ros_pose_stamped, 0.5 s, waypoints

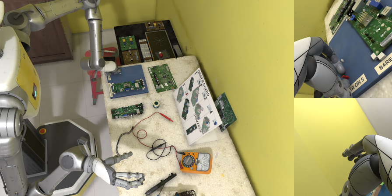R 482 -442 393, 98 9 -18, 15 -92 36, 104, tips 9 -10 133, 25 112 135, 7 113 135, -11 113 131. L 480 286 21, 8 34 -94, -100 0 -9, 5, tips 17 -35 122, 19 -67 124, 7 -47 80, -11 -43 71. Base. Camera 437 -728 1279, 14 53 -84, 97 -22 3
right_pose: {position: {x: 0.4822, y: -0.4417, z: 0.3928}, orientation: {x: 0.748, y: 0.179, z: 0.632, w: 0.091}}
right_gripper: {position: 0.1037}
right_thumb: {thumb_x: 0.0088, thumb_y: -0.0100, thumb_z: 0.1331}
right_index: {index_x: 0.0249, index_y: 0.1122, index_z: 0.1349}
right_middle: {middle_x: 0.0065, middle_y: 0.1127, middle_z: 0.1353}
right_ring: {ring_x: -0.0114, ring_y: 0.1131, ring_z: 0.1313}
left_pose: {position: {x: 0.4799, y: 0.2859, z: 0.0213}, orientation: {x: -0.700, y: 0.691, z: 0.094, w: 0.153}}
left_gripper: {position: 0.0053}
left_thumb: {thumb_x: 0.0171, thumb_y: -0.0352, thumb_z: 0.1223}
left_index: {index_x: 0.0187, index_y: -0.0666, index_z: 0.1240}
left_middle: {middle_x: 0.0070, middle_y: -0.0467, middle_z: 0.0798}
left_ring: {ring_x: -0.0107, ring_y: -0.0435, ring_z: 0.0714}
base: {forward: 0.0000, left: 0.0000, turn_left: 0.000}

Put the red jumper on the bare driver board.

left_pose: {position: {x: 0.4800, y: 0.2858, z: 0.0216}, orientation: {x: -0.694, y: 0.697, z: 0.094, w: 0.155}}
left_gripper: {position: 0.0000}
left_thumb: {thumb_x: 0.0188, thumb_y: -0.0441, thumb_z: 0.1223}
left_index: {index_x: 0.0199, index_y: -0.0563, index_z: 0.1237}
left_middle: {middle_x: 0.0070, middle_y: -0.0468, middle_z: 0.0803}
left_ring: {ring_x: -0.0107, ring_y: -0.0433, ring_z: 0.0718}
base: {forward: -0.0001, left: -0.0009, turn_left: 0.000}
